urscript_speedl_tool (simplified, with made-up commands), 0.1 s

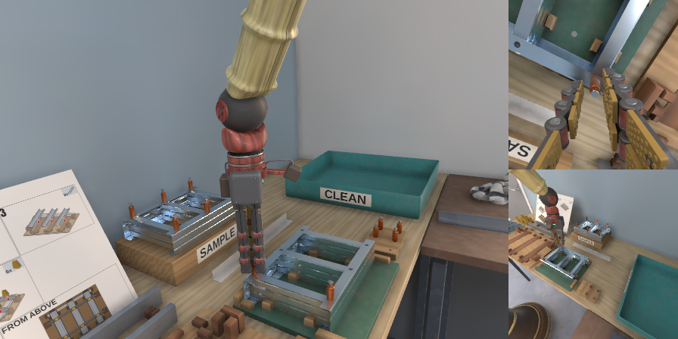R -24 347 564, 0 100 -1, -7 -1 -100, 22. Base. Camera 431, -2 30 96, 100 7 0

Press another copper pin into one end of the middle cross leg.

speedl(in_tool([-0.003, -0.007, -0.102, 0.00, 0.00, 0.00]), a=5)
rq_move(204)
set_base([0.000, 0.000, 0.00])
